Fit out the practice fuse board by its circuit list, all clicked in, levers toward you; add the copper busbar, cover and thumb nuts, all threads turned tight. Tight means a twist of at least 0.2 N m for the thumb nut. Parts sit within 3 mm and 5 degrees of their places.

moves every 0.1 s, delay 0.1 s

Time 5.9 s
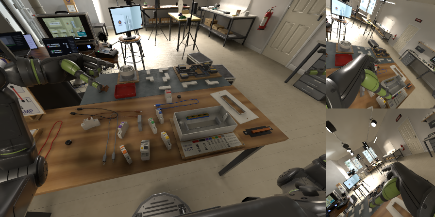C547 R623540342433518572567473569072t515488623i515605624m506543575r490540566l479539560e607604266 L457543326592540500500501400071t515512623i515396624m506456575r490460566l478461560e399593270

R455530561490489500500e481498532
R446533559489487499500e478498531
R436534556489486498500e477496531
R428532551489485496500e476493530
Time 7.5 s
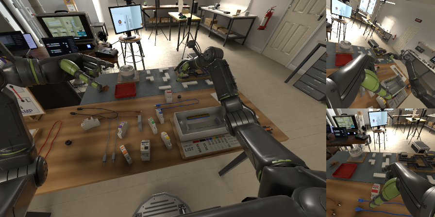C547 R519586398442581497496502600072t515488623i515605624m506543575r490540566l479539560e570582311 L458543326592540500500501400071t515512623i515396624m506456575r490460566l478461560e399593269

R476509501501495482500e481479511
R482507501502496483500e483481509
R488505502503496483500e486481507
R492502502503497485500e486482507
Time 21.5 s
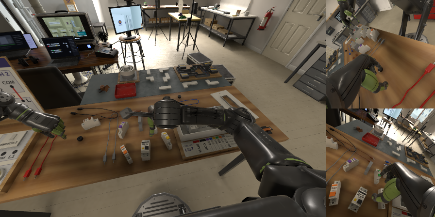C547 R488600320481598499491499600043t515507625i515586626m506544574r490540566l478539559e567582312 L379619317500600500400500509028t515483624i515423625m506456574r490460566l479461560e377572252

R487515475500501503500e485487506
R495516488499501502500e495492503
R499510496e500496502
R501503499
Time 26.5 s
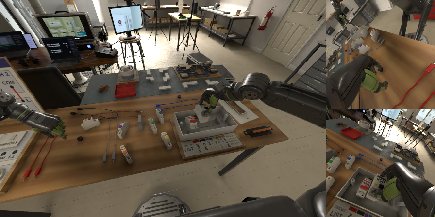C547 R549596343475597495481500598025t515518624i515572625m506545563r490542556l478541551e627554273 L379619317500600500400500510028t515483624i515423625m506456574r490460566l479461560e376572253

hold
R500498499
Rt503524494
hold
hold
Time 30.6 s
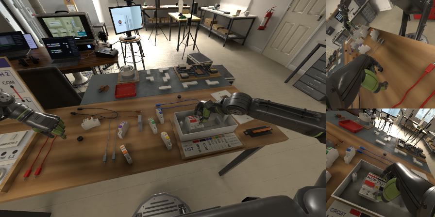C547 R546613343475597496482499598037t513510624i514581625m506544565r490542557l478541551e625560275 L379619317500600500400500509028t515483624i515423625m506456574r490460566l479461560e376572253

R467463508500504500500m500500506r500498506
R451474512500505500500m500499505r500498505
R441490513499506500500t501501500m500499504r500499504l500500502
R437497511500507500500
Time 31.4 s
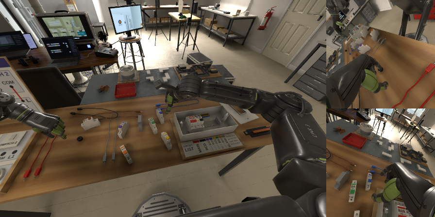C547 R503600350475597499499500600043t515507624i515587626m506543574r490540566l478539558e594563307 L379619317500600500400500509028t515483624i515423625m506456574r490460566l479461560e377572252

R436498491501507500500e433504521
R438498487500507501500e432500515
R438498482500507501500
R440499477500507500500
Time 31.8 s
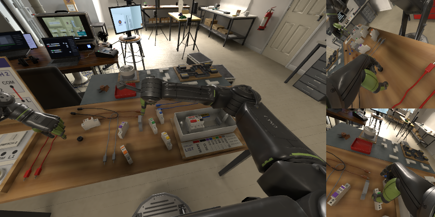C547 R475600346474597502510500599043t515507624i515587626m506543574r490540566l479539559e565563317 L379619317500600500400500510028t515483624i515423625m506456574r490460566l479461560e377572252

R442498474500507500500
R449504475500506500500e442492492
R458510477500505501500e452484491
R474515485501504501500e469486493
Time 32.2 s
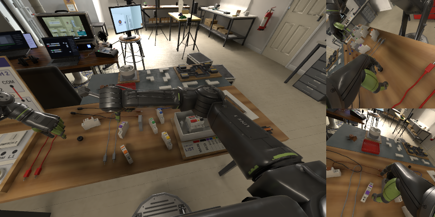C547 R451601336475597505520500598043t515507624i515587626m506543574r490540566l479539559e538563316 L379619317500600500400500509028t515483624i515423625m506456574r490460566l479461560e377572252

R489517493e483498495
R498510498e495502498
hold
R502499499
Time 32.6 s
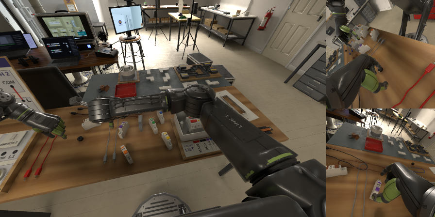C547 R446607334474596506522500598043t515507624i515587626m506543574r490540566l479539559e529560314 L380619317500600500400500509028t515483624i515423625m506456574r490460566l479461560e377572252

hold
hold
hold
R502499499
hold
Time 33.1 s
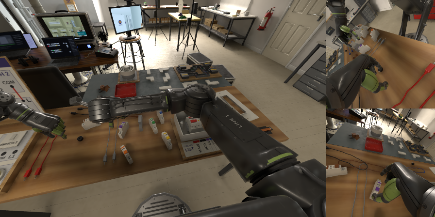C547 R446607334474596506522500598043t515507624i515587626m506543574r490540566l479539559e530560314 L380619317500600500400500510028t515483624i515423625m506456574r490460566l479461560e377572252

hold
R502499499
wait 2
R504508501500500499500t500505500i500496500
R507518502
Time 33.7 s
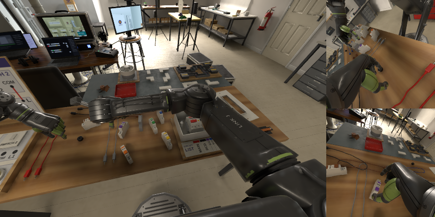C547 R446607334474596506522500598043t515507624i515587626m506543574r490540566l479539559e530560314 L379619317500600500400500510028t515483624i515423625m506456574r490460566l479461560e377572252

R508527502500501499500i500496500
R507529501501501499500t500504500i500495500
R504525501501500499500e500523495
R502517500t500503500i500495500e500520495
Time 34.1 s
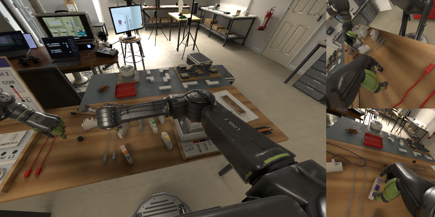C547 R448616335476597506523499597036t515512624i515582626m506543574r490540566l479539559e531566314 L379619317500600500400500509028t515483624i515423625m506456574r490460566l479461560e377572252

R502508499t500503500i500495500
Rt500504500i500495500
Rt500504500i500495500
Rt500504500i500494500
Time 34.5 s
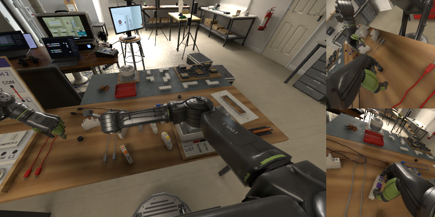C547 R449623335477597507522499597029t515516624i515576626m506543574r490540566l479539559e532571313 L379619317500600500400500510028t515483624i515423625m506456574r490460566l479461560e377572252

Ri500495499
Rt501512498i501487497m500500498r500500498l500501498
R501499499t502521496i503480495m500500497r500500497l500500497
Rt502524494i503479494m500500497l501500497
Rt502525494i503477494m500500497r500500497l501501498
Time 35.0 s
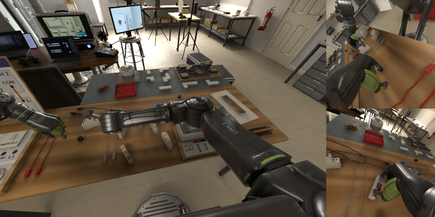C547 R449623335477597507523499597025t515518624i516573625m506543571r490540564l479539557e532571313 L379619317500600500400500509028t515483624i515423625m506456574r490460566l479461560e377572252

Rm500500497r500500497l501501498
Rm500500497l500500498
Rt502523495m500500497r500500497l500500498
R501496499
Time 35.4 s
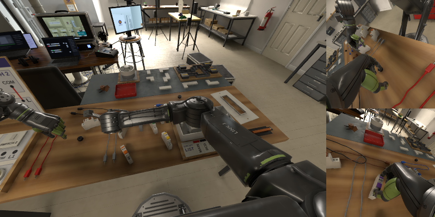C547 R449623335477597507523499597024t515519624i516573625m506543568r490540561l479540554e532571313 L379619317500600500400500510028t515483624i515423625m506456574r490460566l479461560e377572252

R501484499m500500497r500501497l500501498
R501469499
R503453500
R507444502500499500500m500501498r500501498l500501499e504463508
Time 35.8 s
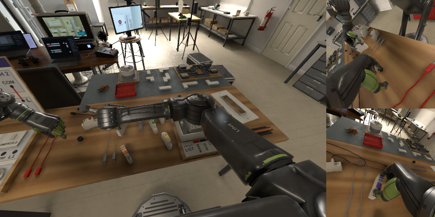C547 R449614335477597507523499597024t515519624i516573625m506543565r490541558l479541552e532568313 L380619317500600500400500510028t515483624i515423625m506456574r490460566l479461560e377572252

R523448509500497500500e523458512
R540461516500496500500e541471512
R554478522499494501500m500501499r499501499e558488510
R560493522499493501500e564501505 Le500498502
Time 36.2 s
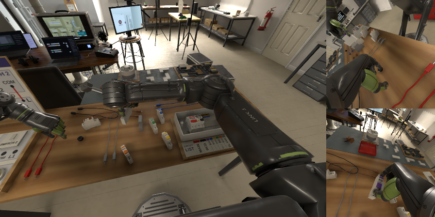C547 R461595340476597506518499598025t515519624i516573625m506544563r490542556l478542551e542554318 L380619317500600500400500509028t515483624i515423625m506456574r490460566l479461560e377572252

R563499520500493500500e566509498
R562498517500493500500e567507492
R563500513500492500500e566503486
R564499510500492500500e568502479
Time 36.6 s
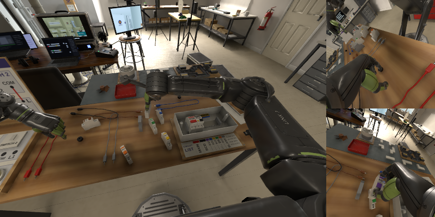C547 R487595348475597502508500600025t515519624i516573625m506545562r489542556l478542551e570556317 L379619317500600500400500509028t515483624i515423625m506456574r490460566l479461560e376571252

R566498507500493501500e566501472
R566499503500493501500e563498466
R566500499500493500500
R566498496499493500500
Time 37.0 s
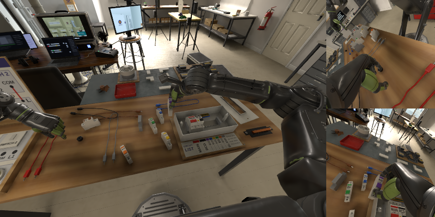C547 R511595351474597500497499600025t515519624i516573625m506545562r489542556l478542551e599556306 L379619317500600500400500509028t515483624i515423625m506456574r490460566l479461560e376571252

R565498492499493500500
R564499489500493500500
R559500487500494500500
R551500488500494500500
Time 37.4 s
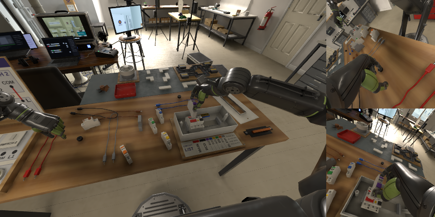C547 R541594347475597496486500599025t515519624i516573625m506545562r489542556l478542551e620554285 L379619317500600500400500509028t515483624i515423625m506456574r490460566l479461560e376571252

R537503491500495500500
R524505494
R511504497
hold
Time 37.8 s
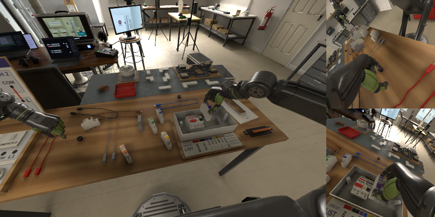C547 R555596344475597495481500598025t515519624i516573625m506545562r489542556l478542551e628553270 L379619317500600500400500510028t515483624i515423625m506456574r490460566l479461560e376571253

R500499499
hold
hold
hold
hold
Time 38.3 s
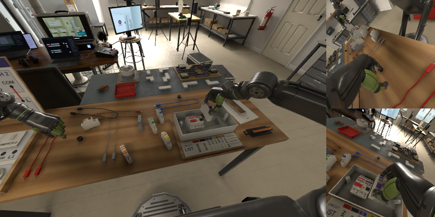C547 R556596344475597495481500598025t515519624i516573625m506545562r489542556l478542551e628553269 L379619317500600500400500510028t515483624i515423625m506456574r490460566l479461560e376571253

R499498499
hold
hold
hold
R501507499
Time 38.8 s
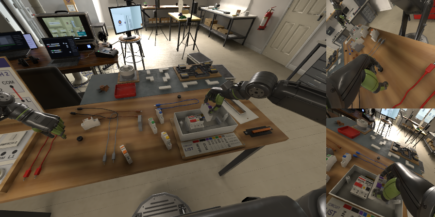C547 R555596344475597495481500598025t515519624i516573625m506545562r489542556l478542551e628553269 L379619317500600500400500509028t515483624i515423625m506456574r490460566l479461560e376571252

R502516499501500499500
R502524499
R501527499
R500526499
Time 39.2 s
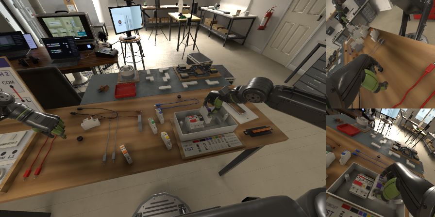C547 R556603344476597496481500598025t515519624i516573625m506545562r489542556l478542551e628554269 L379619317500600500400500509028t515483624i515423625m506456574r490460566l479461560e376571253

R499522499
R497518498e498501505
R496515498
R497513499
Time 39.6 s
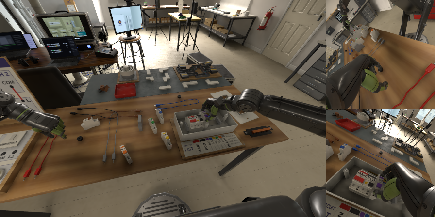C547 R555613344476597495480500598025t515519624i516573625m506545562r489542556l478542551e628556270 L379619317500600500400500509028t515483624i515423625m506456574r490460566l479461560e376571253

R498512498
R498509498500499500500
R498507498
R498508498500498500500
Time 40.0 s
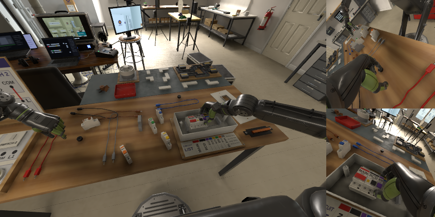C547 R554618344476597496480499598025t515518624i515572625m506545562r489542556l478542551e627557272 L379619317500600500400500509028t515483624i515423625m506456574r490460566l479461560e376571253

R499510498499498500500
R499513498
R499515498499498500500
R498515498
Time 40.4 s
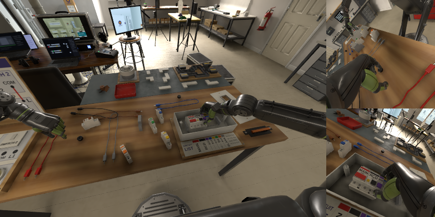C547 R554619345476597496479499598025t515518624i515572625m506545562r489542556l478542551e627557273 L379619317500600500400500510028t515483624i515423625m506456574r490460566l479461560e376571254

hold
hold
R498505497499502500500
R498497497499503500500
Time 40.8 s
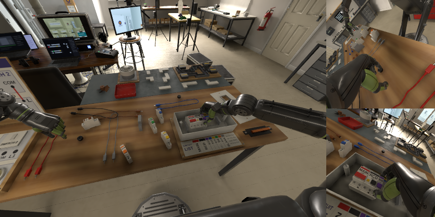C547 R554619345476597496477499597026t516518624i515572625m506545562r489542556l478542551e627557273 L379619318500600500400500510028t515483624i515423625m506456574r490460566l479461560e376571254

R498495498500502500500
hold
R498496497
hold
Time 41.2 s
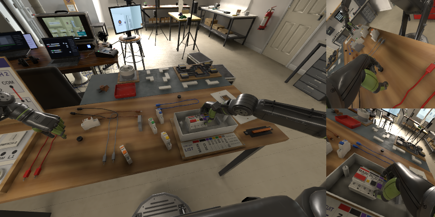C547 R554618344476597495480500598026t514518624i515572625m506545562r489542556l478542551e627557271 L379619317500600500400500510028t515483624i515423625m506456574r490460566l479461560e376571252

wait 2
Rt502512498i502488497
R498496498t500501500i500499500
R498495498t500498500i500502500
R498492499t500496500i500503500
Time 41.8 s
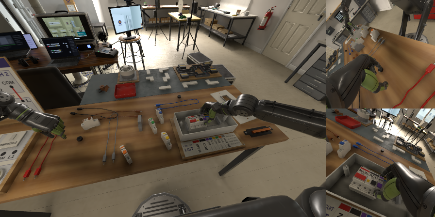C547 R554618344476597496480500598027t514518624i515574626m506545562r489542556l478542551e627557271 L379619317500600500400500509028t515483624i515423625m506456574r490460566l479461560e376571252

R498482499t501490500i501510500m500499503r500499502l500499502
R497471500500500499500t501489500i500513500m500499506r501497503l500499504
R483463504501499494500t501493500i500509500r500498506l500499503
R466462509502497488500i500503500m500500506r500499504l501498503
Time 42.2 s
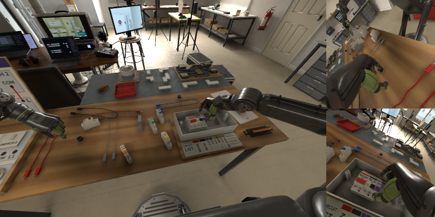C547 R554611344476597496480499598039t514509624i515584626m506544565r490541558l478541553e627555271 L379619317500600500400500509028t515483624i515423625m506456574r490460566l479461560e376571253

R449475514504495483500m500500506r500500503l501498503
R438490516505495480500m500500505r500500502l501499504e445498571
R433497515506495478500m500500503r500500502
R434498512506494477500r500500502
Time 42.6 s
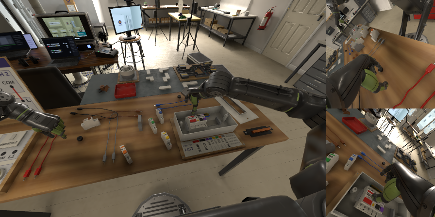C547 R531600351503600501474500597044t515507624i515587626m506544573r490540563l479539558e612555294 L379619317500600500400500510028t515483624i515423625m506456574r490460566l479461560e376571252

R432499509507494477500m500500501r500500502l500500501
R433500507508494478500r500500502
R440505505507494481500e417493524
R451511503506495484500
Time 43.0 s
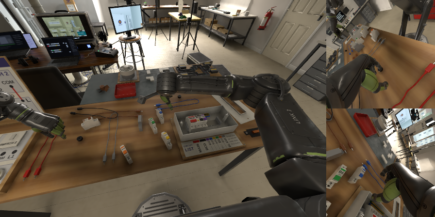C547 R504600355535593512466500594043t515507624i515587626m506544574r490540565l478539559e577553316 L379619317500600500400500509028t515483624i515423625m506456574r490460566l479461560e376571252

R470516501505497490500
R487518500503498496500
R498511500
R501504499
